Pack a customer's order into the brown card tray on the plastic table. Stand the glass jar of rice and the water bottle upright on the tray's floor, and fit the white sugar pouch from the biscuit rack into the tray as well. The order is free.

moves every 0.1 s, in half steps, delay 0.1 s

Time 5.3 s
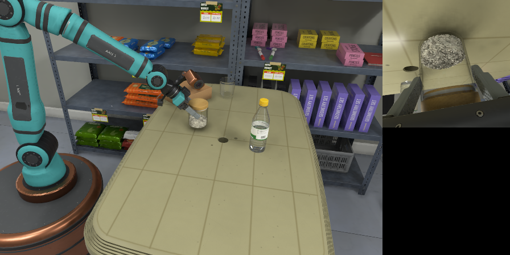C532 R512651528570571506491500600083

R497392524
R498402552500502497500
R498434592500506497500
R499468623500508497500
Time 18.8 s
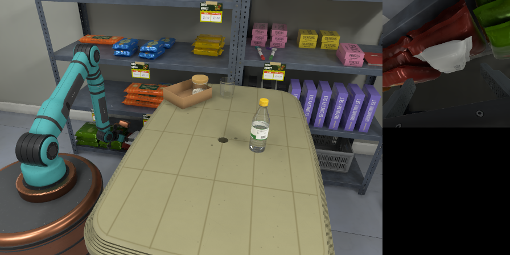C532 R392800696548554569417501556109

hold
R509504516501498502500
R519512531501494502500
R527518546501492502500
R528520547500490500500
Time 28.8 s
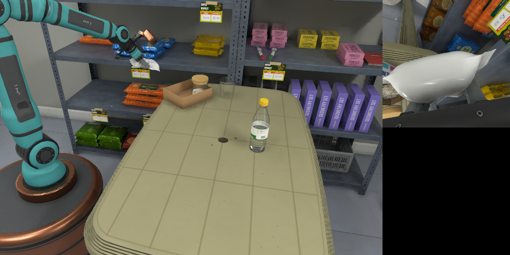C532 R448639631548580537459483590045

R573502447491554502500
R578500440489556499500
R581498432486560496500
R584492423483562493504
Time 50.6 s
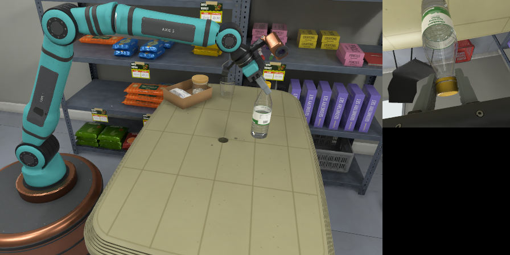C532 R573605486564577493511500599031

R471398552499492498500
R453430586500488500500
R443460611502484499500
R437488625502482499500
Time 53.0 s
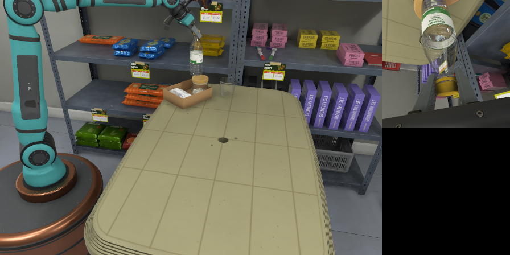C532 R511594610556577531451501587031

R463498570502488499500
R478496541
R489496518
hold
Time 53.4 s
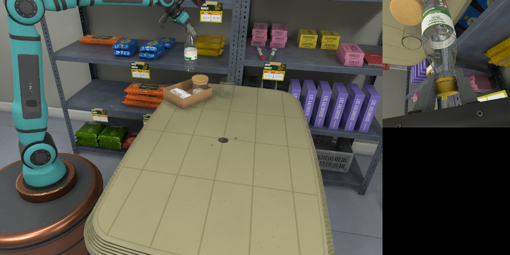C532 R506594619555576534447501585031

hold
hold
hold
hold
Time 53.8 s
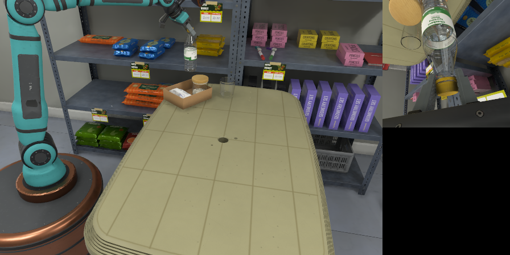C532 R506594619555576534447500585031

R499496496
hold
hold
hold
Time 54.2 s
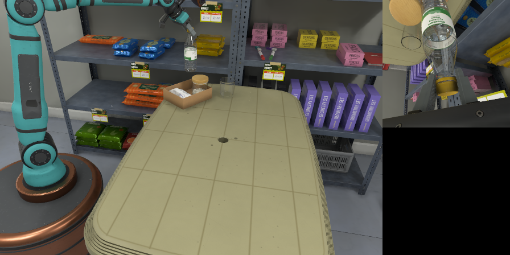C532 R507594619555576534447500585031

hold
R499512498
R499528498
R500542500
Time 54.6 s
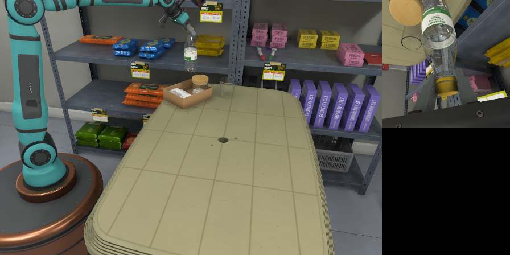C532 R507596619555576534447500585031

R500544497
R500544497
R500540494
R502538496
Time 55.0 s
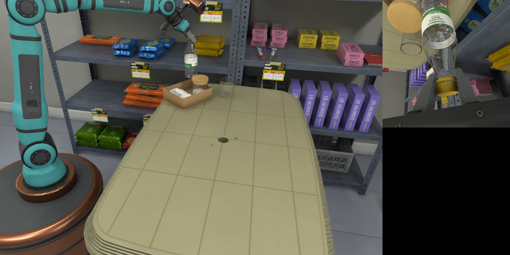C532 R507605619555576534447500585031

R502534496
R500534497
R497534497
R497534497
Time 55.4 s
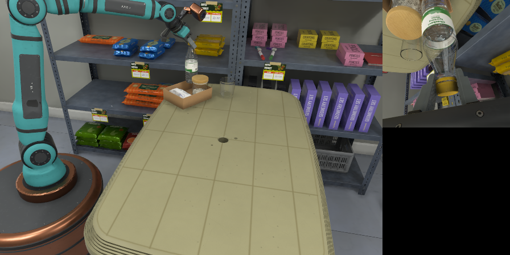C532 R508611618555576534447500585031

R499536498
R497540500
R497540500
R497536500
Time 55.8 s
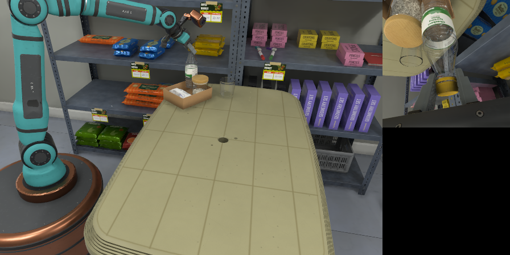C532 R507619618555576534447500585031

R497532500
R499524498
R497520500
R497510497
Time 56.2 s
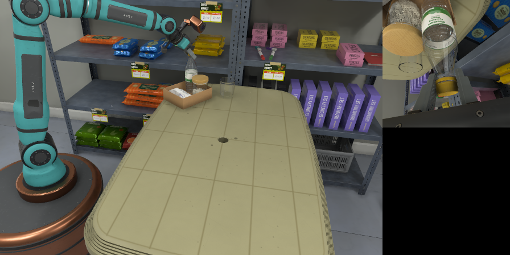C532 R507624618555576534447500585031

hold
R499496498
hold
hold
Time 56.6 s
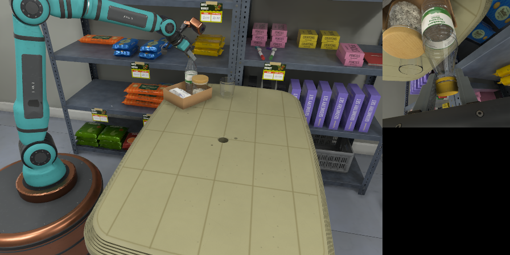C532 R507625618555576534447500585031

hold
R499498498500500500535
hold
hold
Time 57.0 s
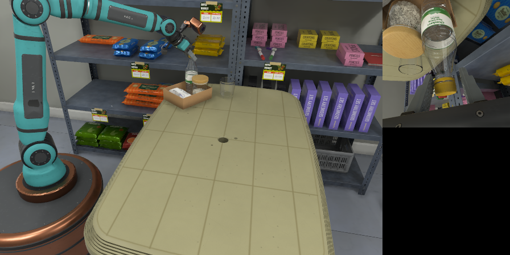C532 R507625618555576534447500585065

R497498500
R496494498
R486482493
R476466484500500500503
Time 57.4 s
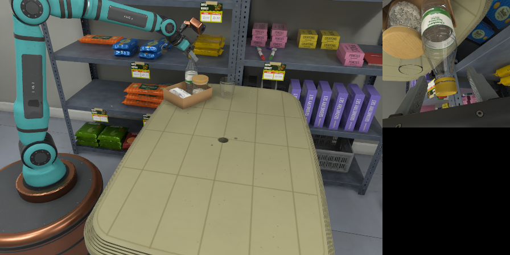C532 R507625618555576534447500585066

R463448476
R456436472500500500516
R447424467
R440416462500500500517
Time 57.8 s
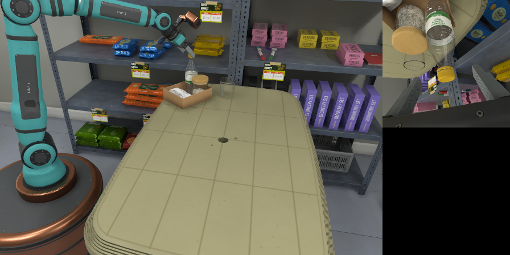C532 R500615614555576534447500585085

R436410460
R437412462500500500508
R448428468
R460446476
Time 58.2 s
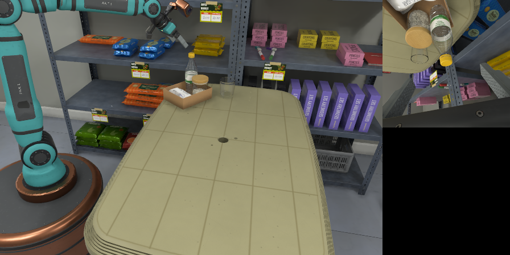C532 R489600607555576534447500585110

R480468486
hold
hold
R497498500
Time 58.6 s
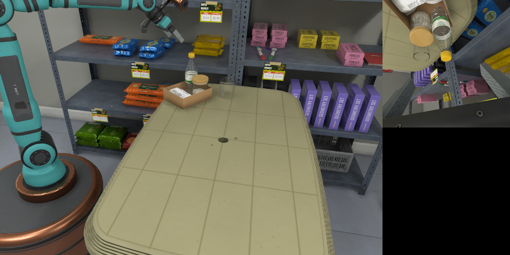C532 R487596605555576534447500585110

hold
hold
R499498498
hold
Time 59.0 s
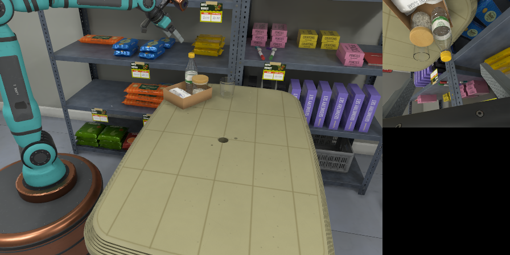C532 R487596606555576534447500585110

hold
hold
hold
hold
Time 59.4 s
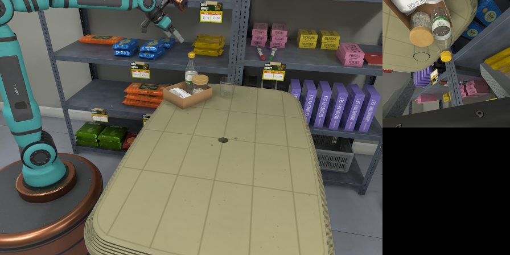C532 R487596605555576534447500585110

hold
hold
hold
hold
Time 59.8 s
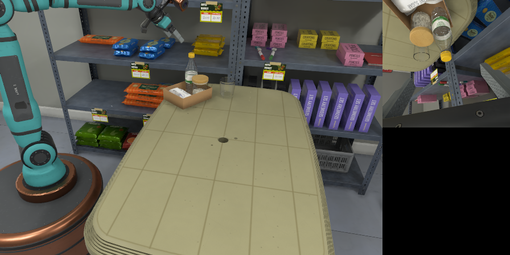C532 R487596605555576534447500585110

done
